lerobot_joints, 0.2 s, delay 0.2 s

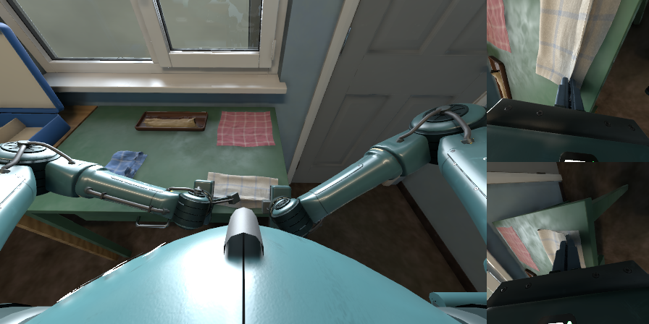R joints 83 25 -126 130 -156 83 35, 364 -93 773, 60 0 -80, -80 3 -60, 2. L joints 70 35 -112 128 20 -86 13, 383 110 770, 59 3 -80, -80 8 -59, 2. Torso joints 345. Base. Head 0 50. Camera 106 0 1269, 65 0 -76, 0 -100 0
{"right_j1.pos": 82.9, "right_j2.pos": 25.4, "right_j3.pos": -126.2, "right_j4.pos": 129.9, "right_j5.pos": -155.8, "right_j6.pos": 83.4, "right_j7.pos": 34.9, "right_grip.pos": 2, "left_j1.pos": 70.1, "left_j2.pos": 34.8, "left_j3.pos": -112.0, "left_j4.pos": 127.8, "left_j5.pos": 20.3, "left_j6.pos": -86.0, "left_j7.pos": 12.7, "left_grip.pos": 2, "t1.pos": 344.9, "forward.pos": 0.0, "left.pos": 0.0, "turn_left.pos": 0.0, "pan.pos": 0.1, "tilt.pos": 49.8}

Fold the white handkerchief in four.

{"right_j1.pos": 83.0, "right_j2.pos": 25.4, "right_j3.pos": -126.1, "right_j4.pos": 130.0, "right_j5.pos": -155.7, "right_j6.pos": 83.5, "right_j7.pos": 34.9, "right_grip.pos": 15, "left_j1.pos": 70.1, "left_j2.pos": 34.8, "left_j3.pos": -112.1, "left_j4.pos": 128.0, "left_j5.pos": 19.6, "left_j6.pos": -86.4, "left_j7.pos": 12.9, "left_grip.pos": 15, "t1.pos": 344.9, "forward.pos": 0.0, "left.pos": 0.2, "turn_left.pos": 0.0, "pan.pos": 0.1, "tilt.pos": 49.8}
